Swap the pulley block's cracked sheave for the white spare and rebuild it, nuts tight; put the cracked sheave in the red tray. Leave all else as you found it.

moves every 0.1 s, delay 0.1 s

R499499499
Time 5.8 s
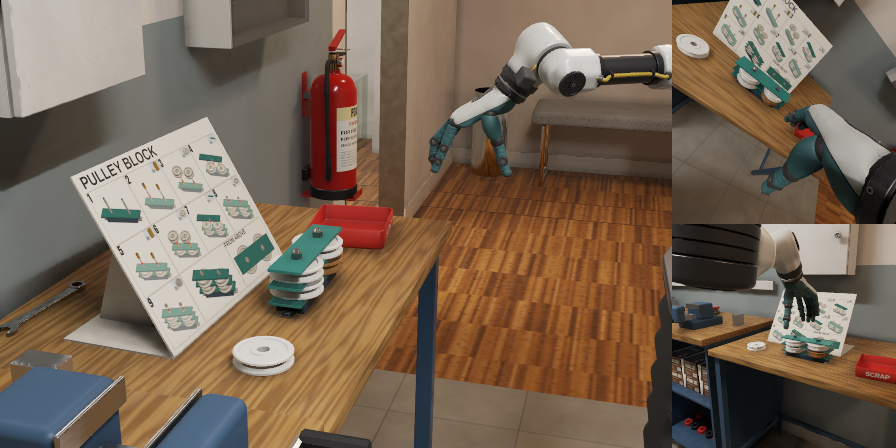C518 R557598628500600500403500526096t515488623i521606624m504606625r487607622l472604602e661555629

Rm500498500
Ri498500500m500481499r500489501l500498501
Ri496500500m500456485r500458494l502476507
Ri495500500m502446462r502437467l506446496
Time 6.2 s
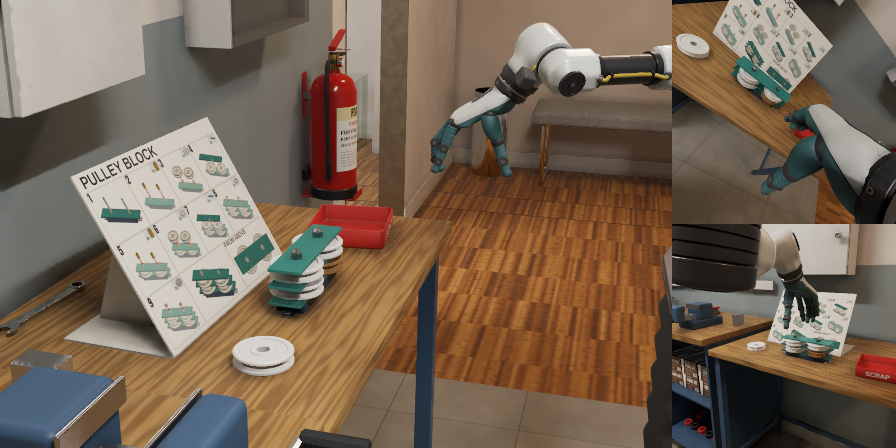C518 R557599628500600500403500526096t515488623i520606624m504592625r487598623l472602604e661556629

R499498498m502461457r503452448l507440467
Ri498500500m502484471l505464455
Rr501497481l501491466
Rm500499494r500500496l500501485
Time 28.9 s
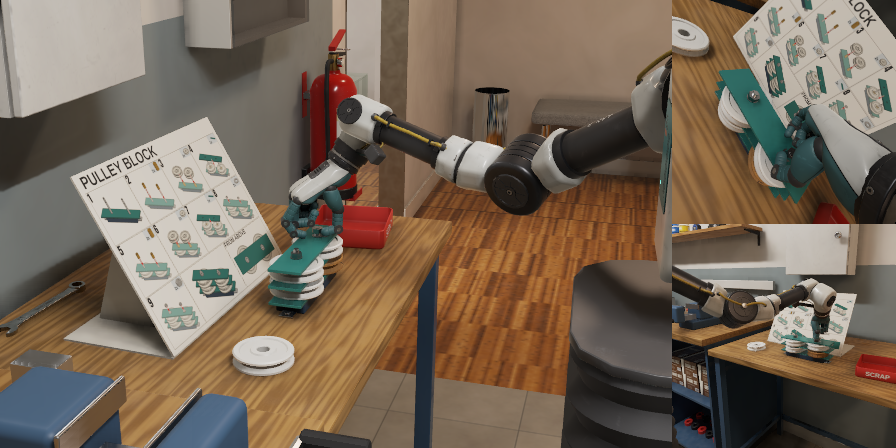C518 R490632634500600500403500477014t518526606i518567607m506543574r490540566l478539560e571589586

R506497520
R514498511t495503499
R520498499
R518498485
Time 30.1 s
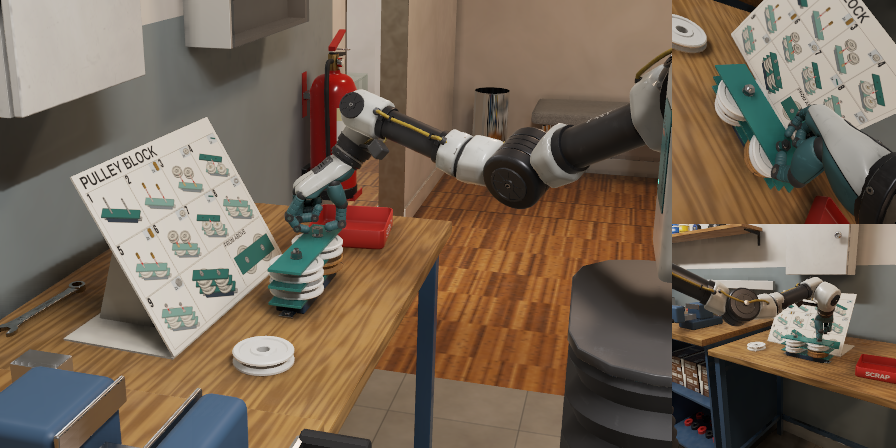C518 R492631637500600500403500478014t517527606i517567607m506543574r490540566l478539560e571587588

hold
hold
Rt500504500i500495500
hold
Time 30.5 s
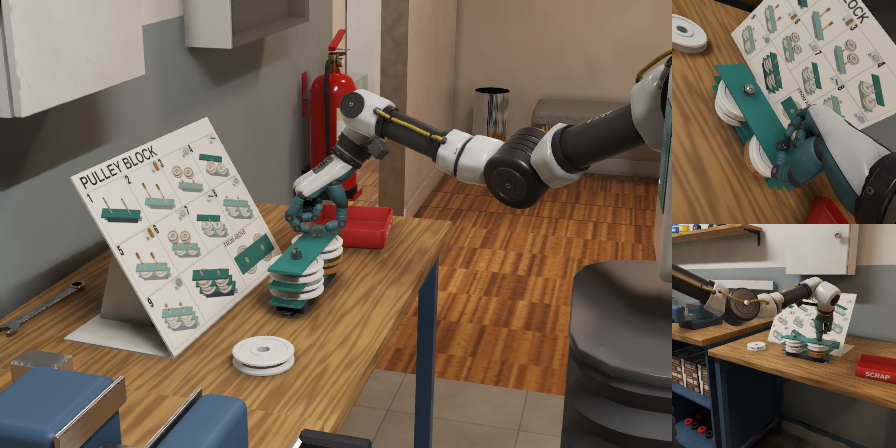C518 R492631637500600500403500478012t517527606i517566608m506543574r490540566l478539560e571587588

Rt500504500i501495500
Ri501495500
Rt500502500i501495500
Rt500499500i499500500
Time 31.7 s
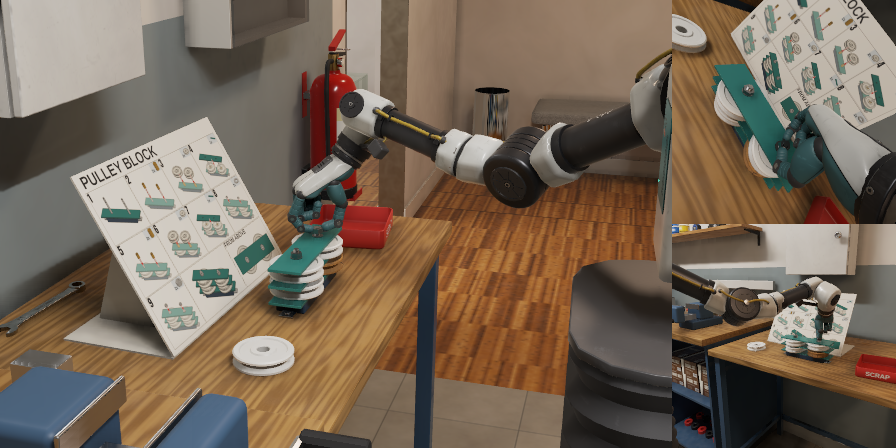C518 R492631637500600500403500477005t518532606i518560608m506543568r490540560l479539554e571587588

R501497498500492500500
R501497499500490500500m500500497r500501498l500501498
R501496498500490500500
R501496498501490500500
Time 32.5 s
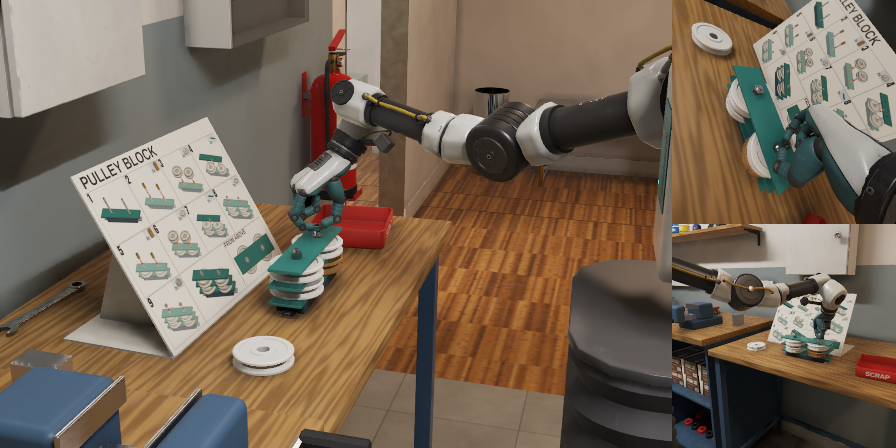C518 R492629637499600500409500458005t518532606i518560608m506544563r490542557l478541551e564577589

R520489504500502500500
R535501510500504500500
R546514514499506500500
R552522516499507500500
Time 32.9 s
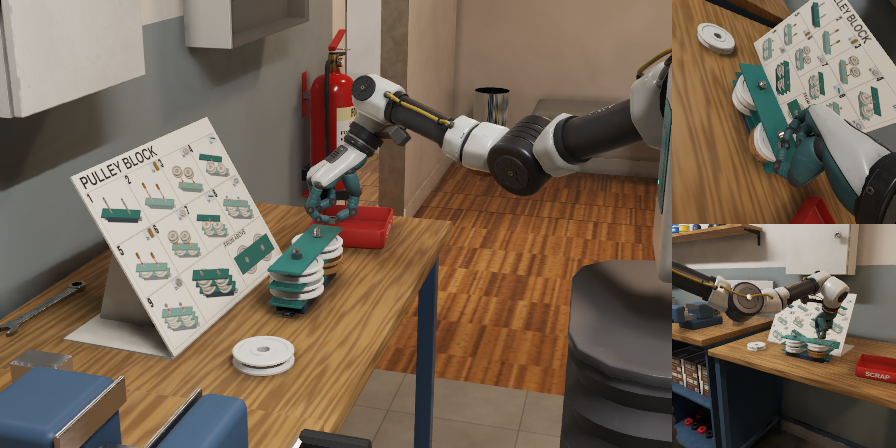C518 R504630641500600500407500463005t518532606i518560608m506545563r490542556l478541551e579586594

R551522516500507500500
R549523516500507500500
R544524514500506500500
R533526510500504500500
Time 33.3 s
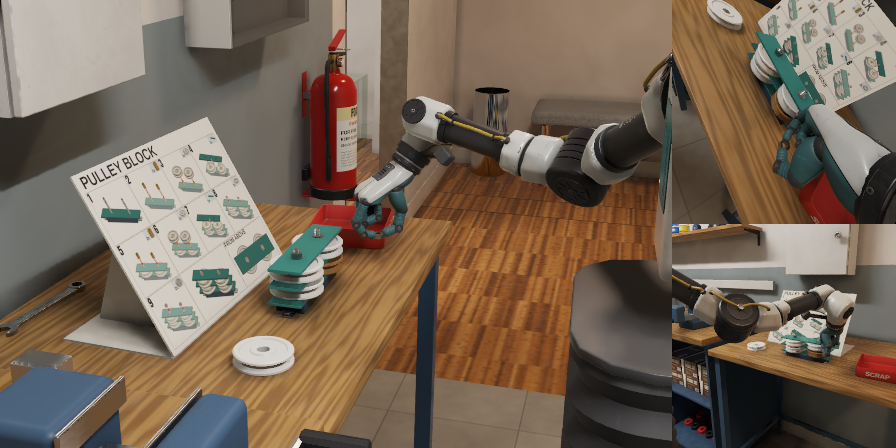C518 R522638648500600500404500471005t518532606i518560608m506545563r490542556l478541551e596590598

R521528506500503500500
R510528502
R504523499
R501513498
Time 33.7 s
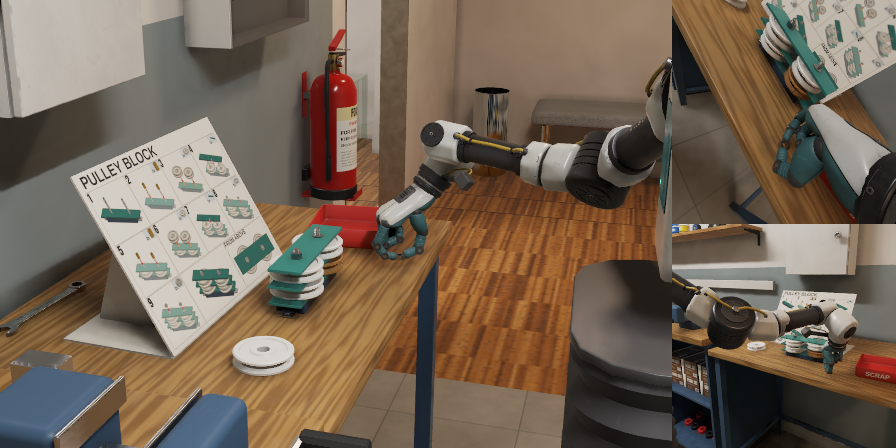C518 R529650650500600500403500474005t518532606i518560608m506545563r490542556l478541551e604591599

hold
hold
R501498498
R500500498
R500501498
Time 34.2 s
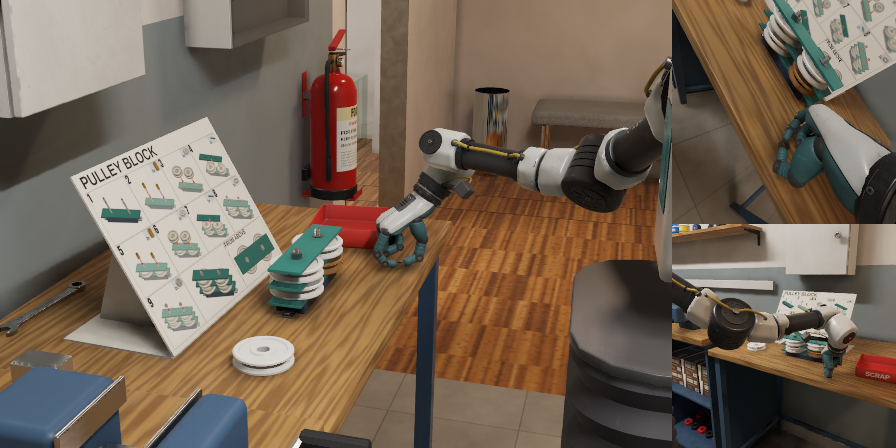C518 R529653650500600500403500474005t518532606i518560608m506545563r490542556l478541551e602592598

R500501498
hold
R501499498
hold
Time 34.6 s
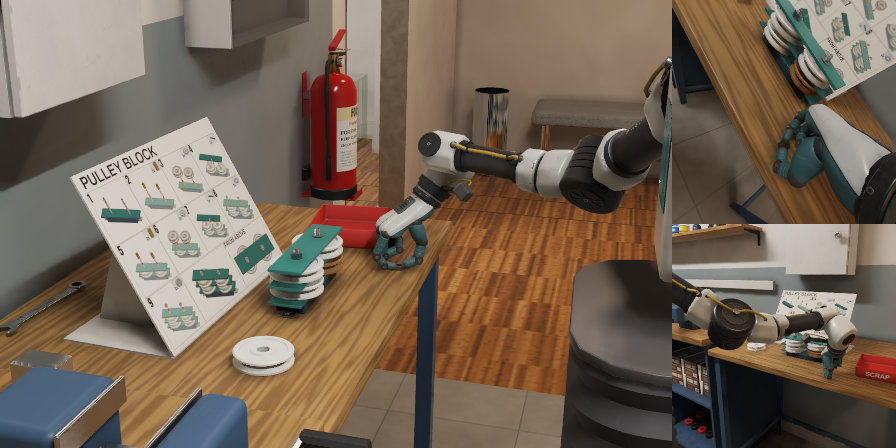C518 R529654650500600500403500474005t518532606i518560608m506545563r490542556l478541551e602592598

hold
Rt500504498i501495497
Rt501500500i500499500
Rt500497501i500502500
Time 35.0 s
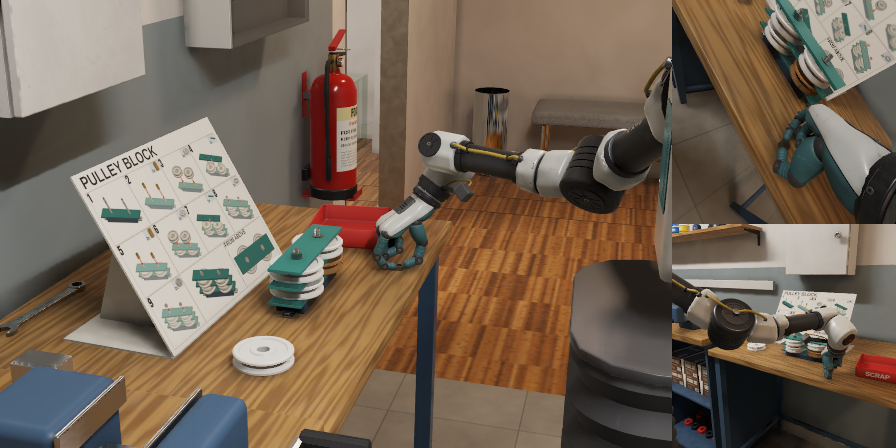C518 R529654650500600500403500474005t518532606i518560608m506545563r490542556l478541551e602592598

Rt500495500i500504500
Rt499493500i499508500m500499503r500499502l500499502
Rt499496500i499506500m500499506r500497503l501497503
Rt499499500i499503499m500500506r500499506l500499505
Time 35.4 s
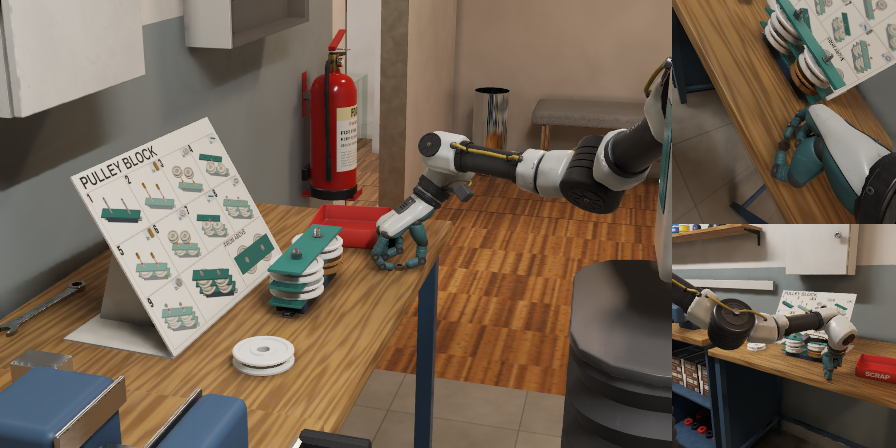C518 R529654650500600500403500474015t517526607i517567608m506544566r490541558l478540553e602593598

Rm500500506r500499504l500499503
Rm500499505l500500502
Rm500499504r500500502l501500502
R501493499r500500502
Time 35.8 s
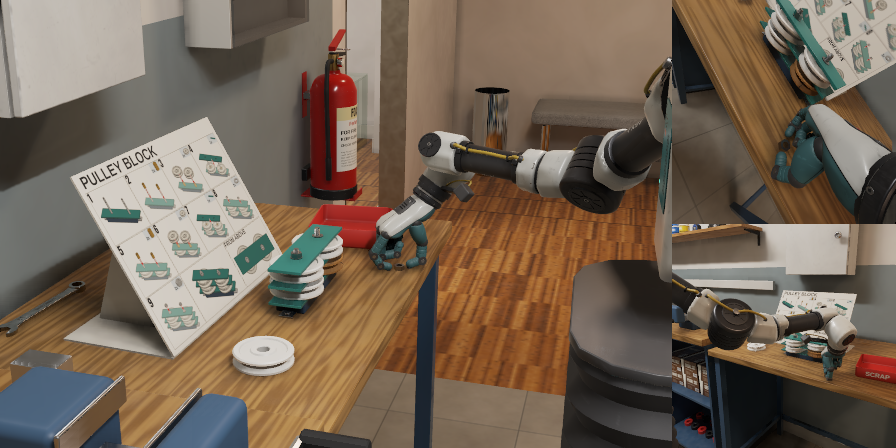C518 R529654650500600500403500474015t517526607i517568608m506544572r490540562l478539556e602593598

R501484499r500500502
R501478499r500500502l500500502
R501476498r500500502
R501482498
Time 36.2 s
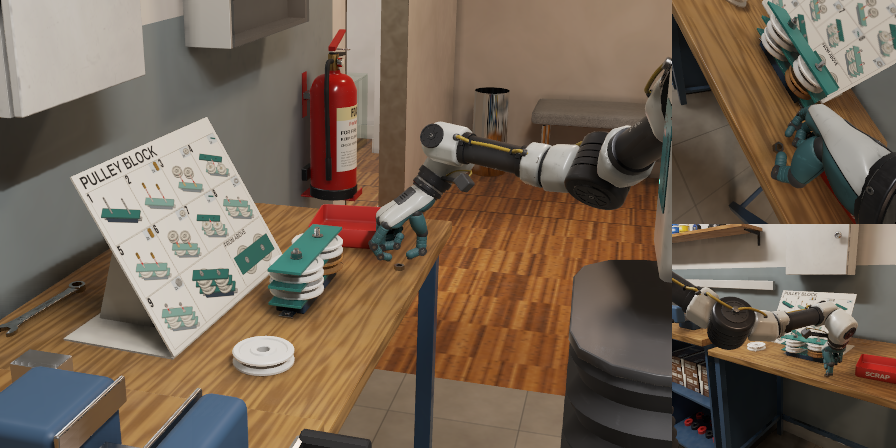C518 R529647650500600500403500474015t517526607i517568608m506543574r490540565l479539559e605591600

R501490498
hold
hold
hold
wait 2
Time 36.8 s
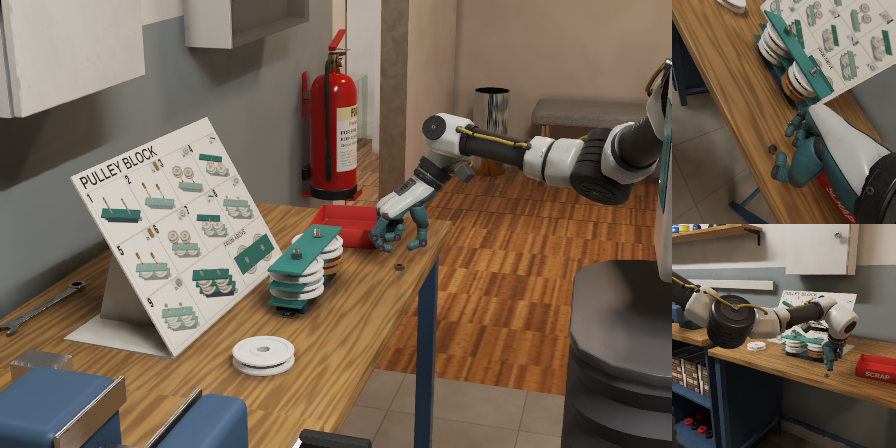C518 R529645650500600500403500474015t517526607i517568608m506543574r490540566l479539559e606590600

hold
R497487495
R491476491
R479473480
R468478470
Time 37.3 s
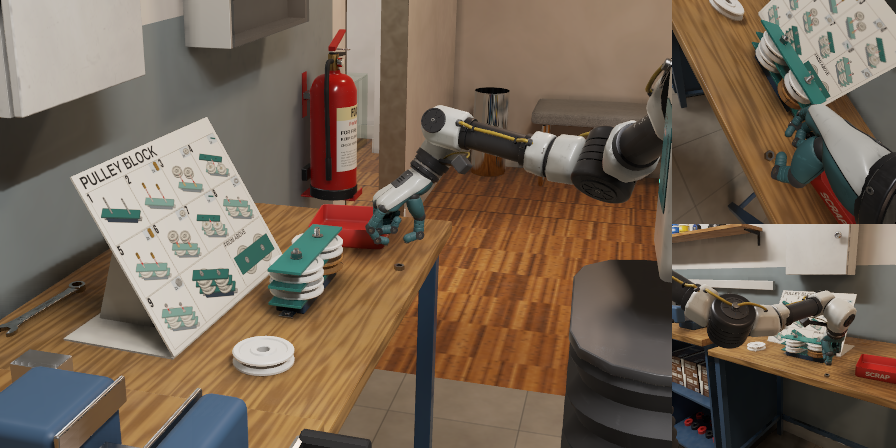C518 R527640648500600500403500474015t517526607i517568608m506543574r490540566l479539559e606589601

R461481463500501500500
R458481462
R459482463500501500500
R460482464
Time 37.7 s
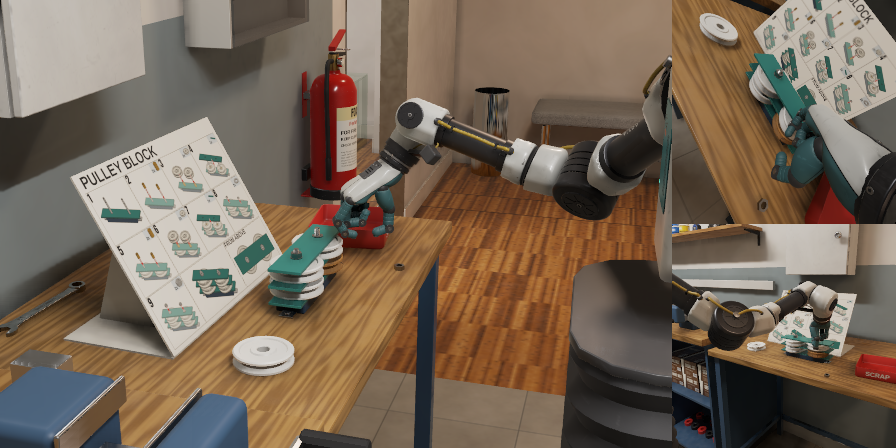C518 R509631632500600500403500475015t517526607i517568608m506543574r490540566l479539559e595596594

R460481463500501500500
R461481464
R460482463500501500500
R463485465
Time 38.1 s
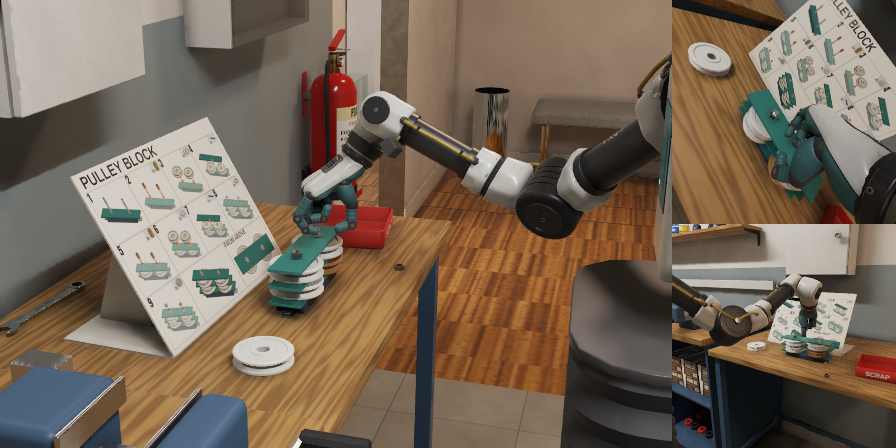C518 R492625618500600500403500477015t517526607i517568608m506543574r490540566l479539559e579599584

R472496473
R485508485
R495509494
R500503498
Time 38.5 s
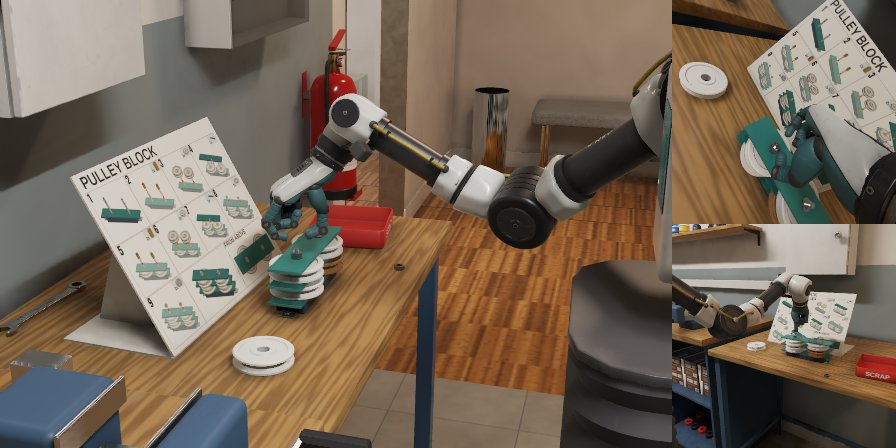C518 R484626610500600500403500477015t517526607i517568608m506543574r490540566l479539559e571599577

hold
hold
hold
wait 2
R499503507500501500500
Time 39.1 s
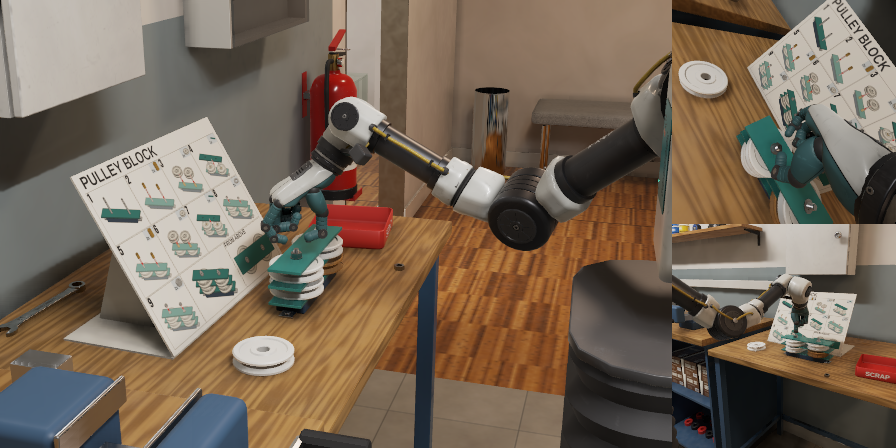C518 R484626610500600500403500477015t517526607i517568608m506543574r490540566l479539559e571599577

R498508514
R498512513
R501513506
R510509497
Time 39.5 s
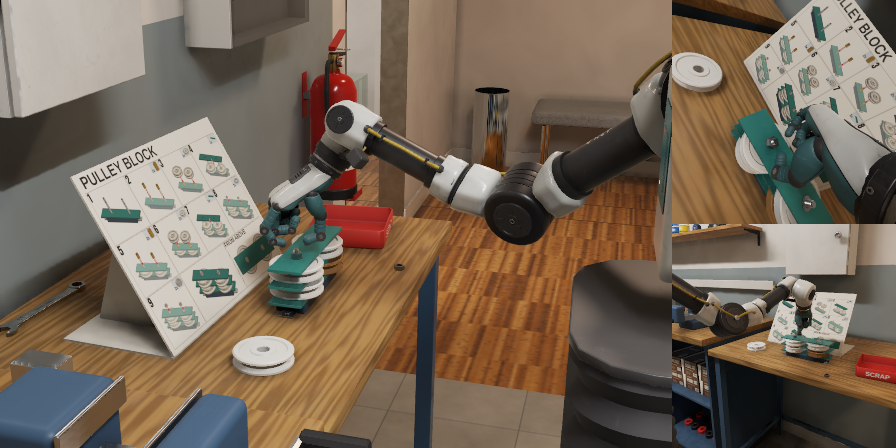C518 R483630615500600500403500478015t517526607i517568608m506543574r490540566l479539559e570597578

R517503489
R514498480
R504498474
R492500476i501493498
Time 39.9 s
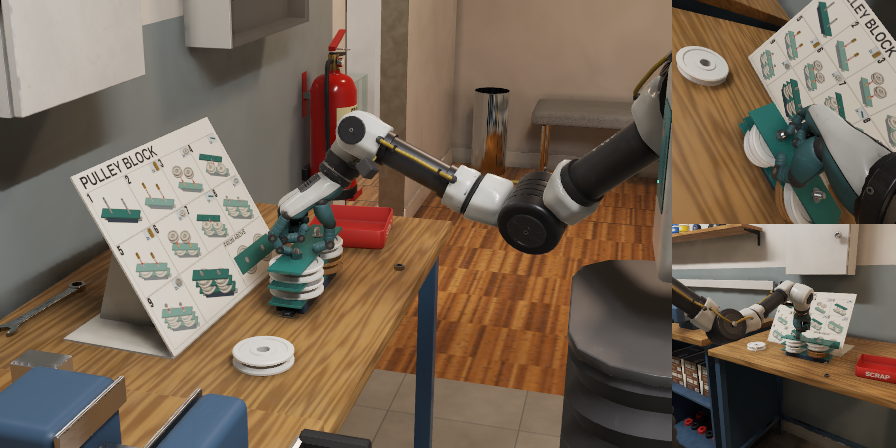C518 R487632611500600500402500478017t517526607i516573609m506543574r490540566l479539559e576604576

R483498488i501495499
R481497504i500499500
R486498517
R499499523
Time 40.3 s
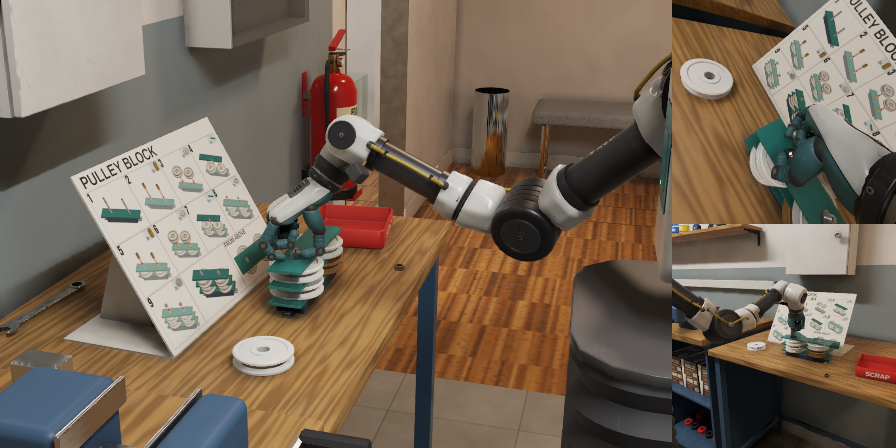C518 R482632607500600500403500478014t517526607i517567607m506543574r490540566l479539559e570601573

R509498522t496503499
R516498511
R520499494
R515498480
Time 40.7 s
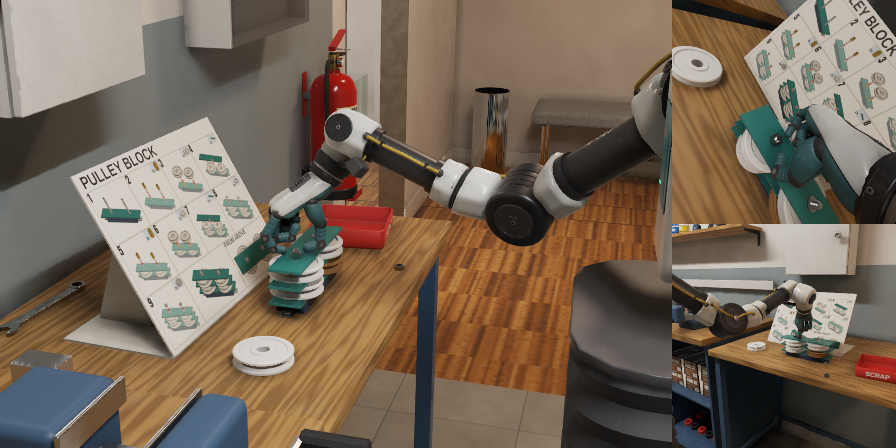C518 R484633615500600500402500478014t517526607i517567608m506543574r490540566l479539559e571599578

R505497474
R493499476
R484498488i501496499
R481498505i500499500
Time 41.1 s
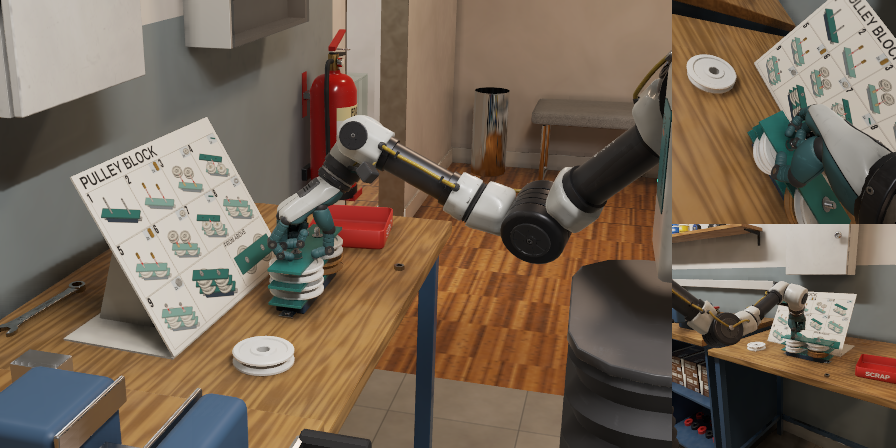C518 R486632606500600500403500478014t517526606i517568608m506543574r490540566l479539559e573603574

R486499518
R498498522
R508497521
R516498511t494503499
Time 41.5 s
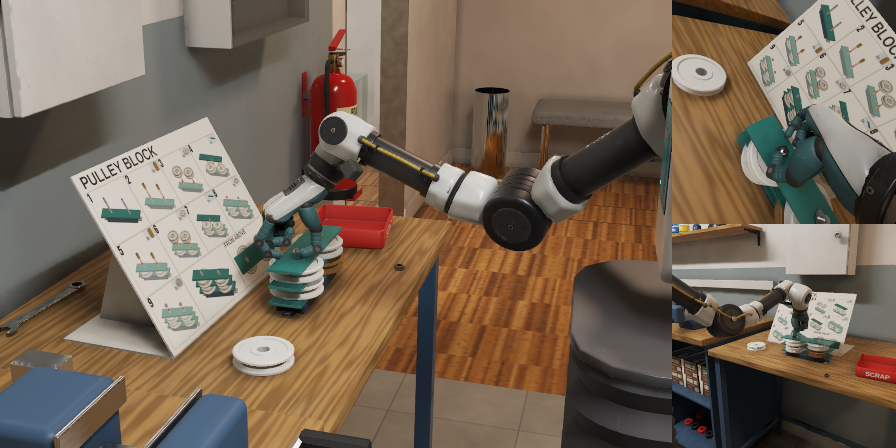C518 R482632612500600500402500478016t520525607i517567608m506543574r490540566l479539559e569598577

R520499494
R515498480t500500499
R505497473t501500500
R493499476i501495498
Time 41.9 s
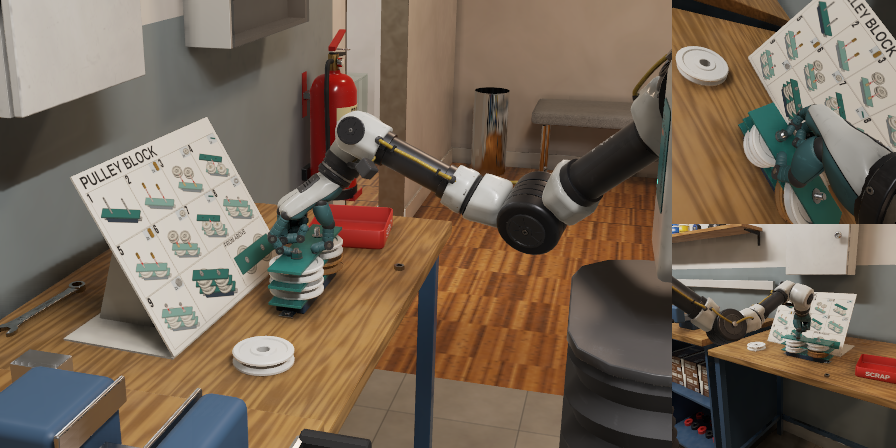C518 R487632612500600500402500478016t516527606i516572610m506543574r490540566l479539559e575602578

R484498488i501496498
R481498505i500499500
R486499517
R498498522i500501500
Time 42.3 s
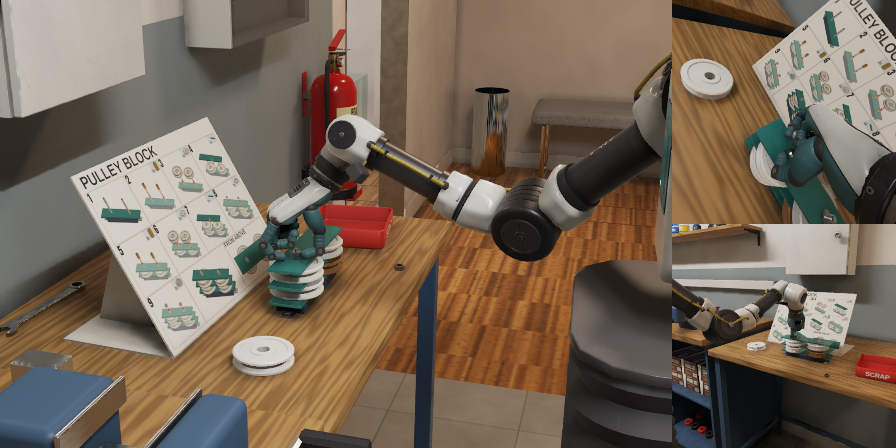C518 R482632607500600500403500478014t517527607i517567607m506543574r490540566l479539559e570601573

R509497522t496502499
R516499512
R520500495t498501499
R515498480
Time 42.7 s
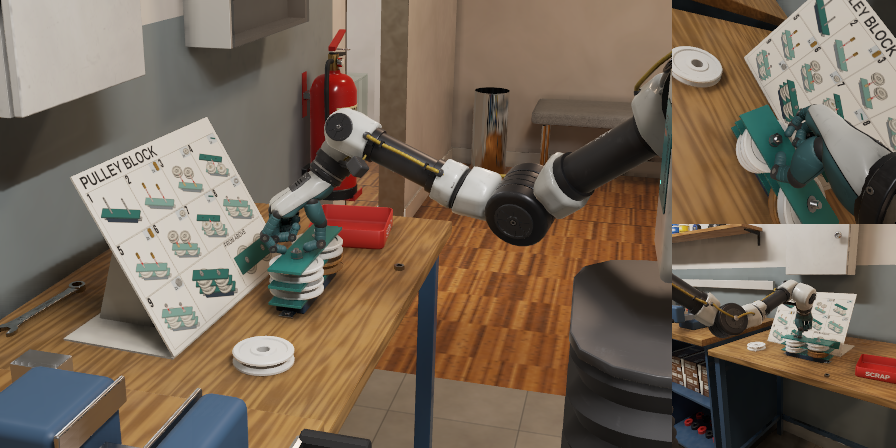C518 R485633614500600500402500478014t517526606i517568607m506543574r490540566l479539559e574600578

R505496473
R493498475i501494498
R484498487
R481498505i500499500
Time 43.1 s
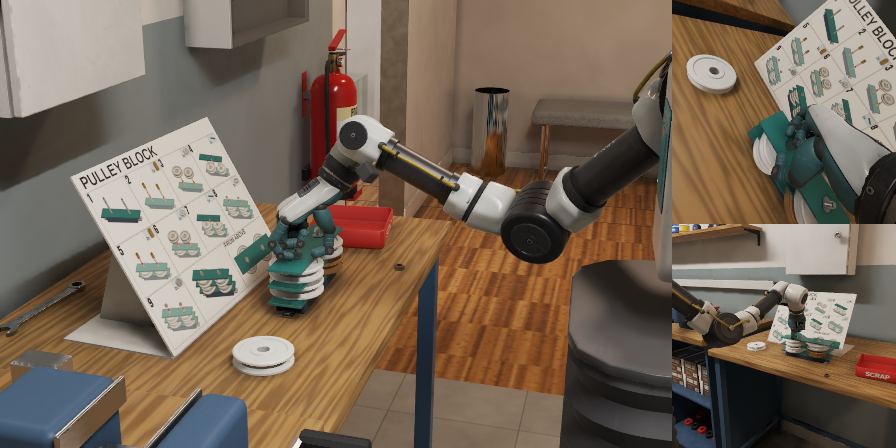C518 R486632607500600500402500478014t517527606i517568607m506543574r490540566l479539559e575604575

R486499518
R498498523
R508497522
R516498510t494503499
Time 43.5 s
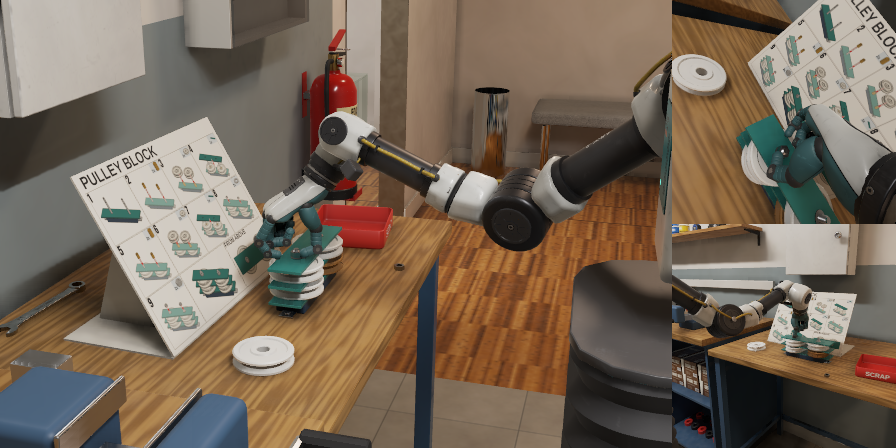C518 R482632611501600500403501478017t522524607i517567607m506543574r490540566l479539559e569599575

R520499494t499501500
R515498480
R505497474
R493499475
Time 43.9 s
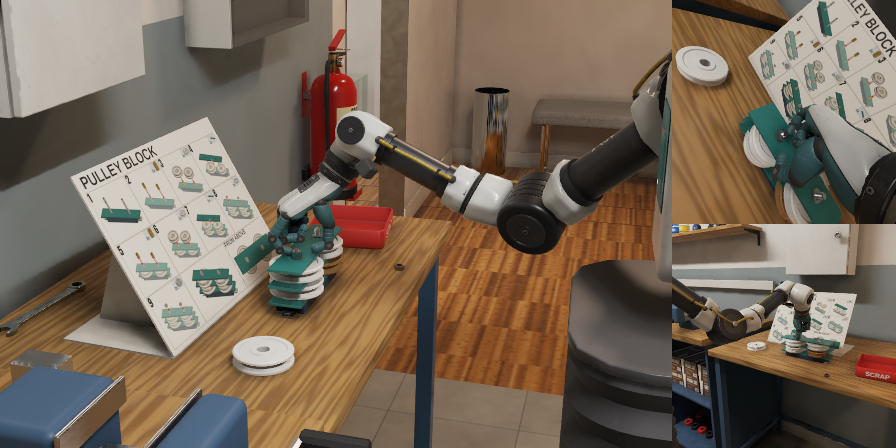C518 R487632612500600500402500478016t517527606i516573609m506543574r490540566l479539559e576602578

R484498488i501496499
R481498505i500499500
R486499518
R498498522
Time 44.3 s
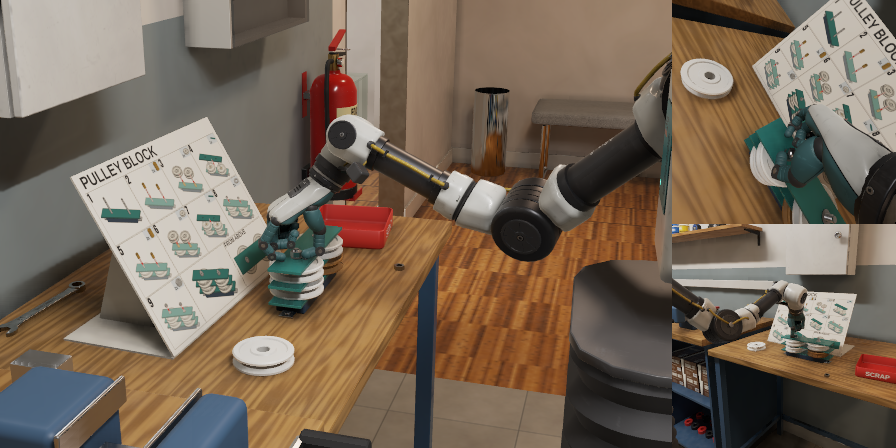C518 R482632607500600500403500478014t517527606i517567608m506543574r490540566l479539559e570601574

R508497521
R516499511t494503498
R520499494t499501499
R515498480
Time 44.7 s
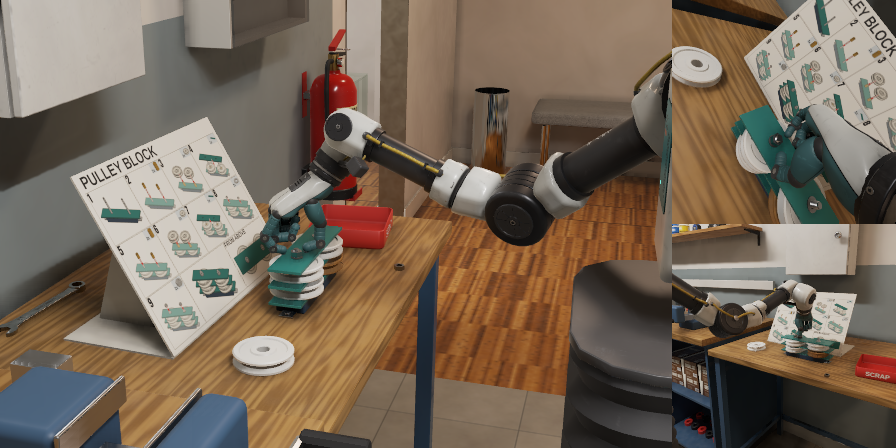C518 R485633614500600500402500478014t516527606i517567608m506543574r490540566l479539559e574601578

R505497473
R493499475
R485498486i501496498
R486498495i500499500
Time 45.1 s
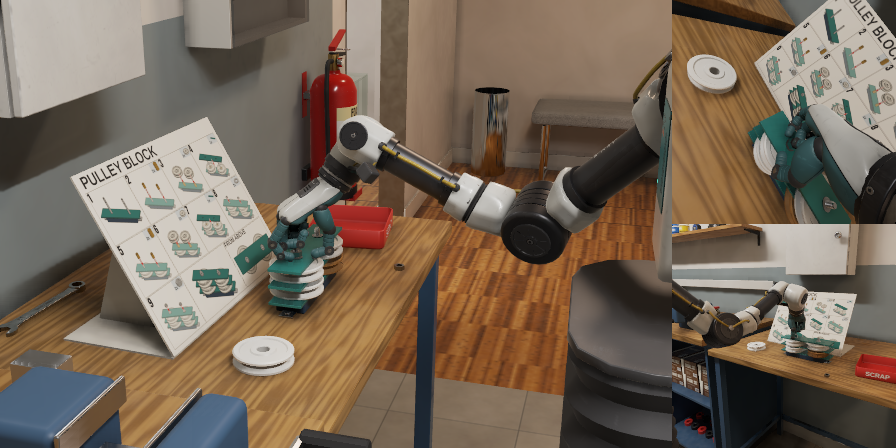C518 R486632606500600500403500478014t517527606i517567608m506543574r490540566l479539559e573603573

R494499499
Ri500501500
hold
hold
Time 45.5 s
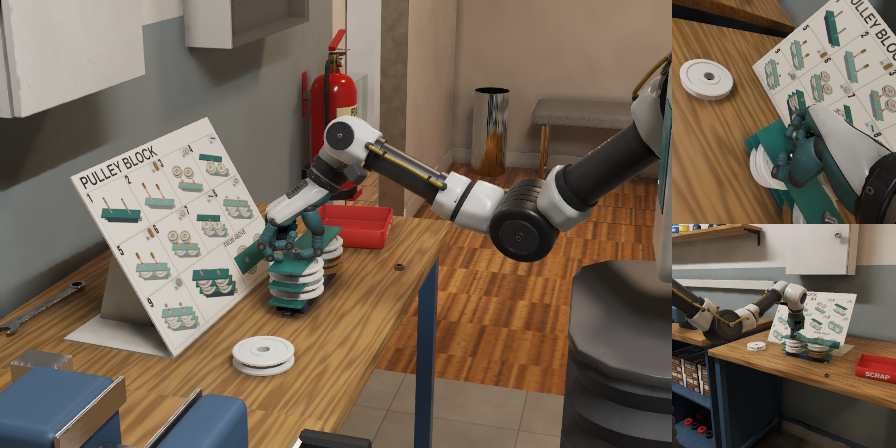C518 R483633606500600500403500478014t517527606i517567608m506543574r490540566l479539559e571603573

R496498508
R492498518
R498497523
R508497522t496501500
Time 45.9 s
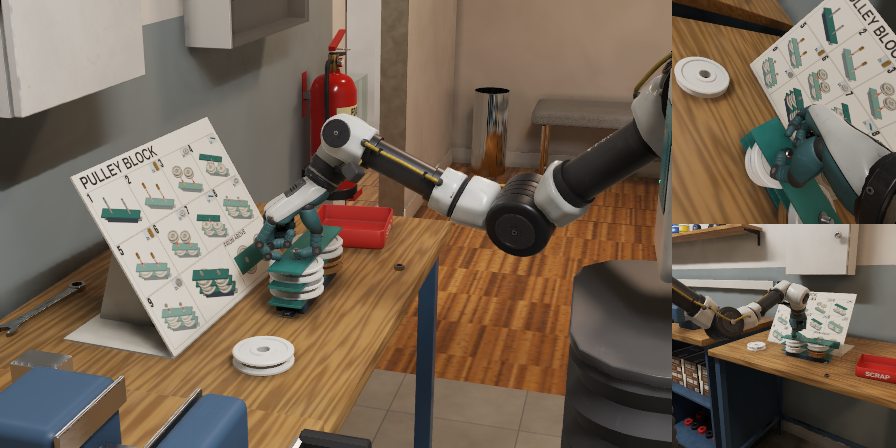C518 R481633609501600499403501477016t523525607i517568607m506543574r490540566l479539559e569599575

R516498512
R520500495t498501500
R514498480
R504497473
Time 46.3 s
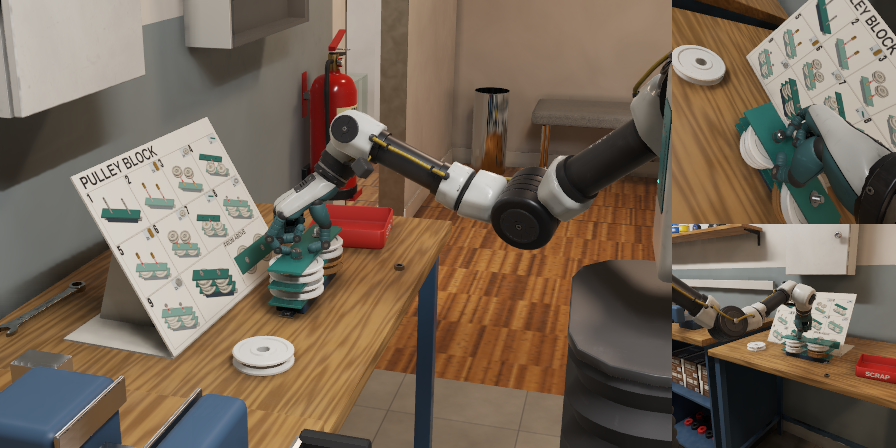C518 R487633613500600500402500478016t517526606i517571608m506543574r490540566l479539559e575602578

R493498475t501500500i501494499
R484498488
R481498505i500499500
R486499518
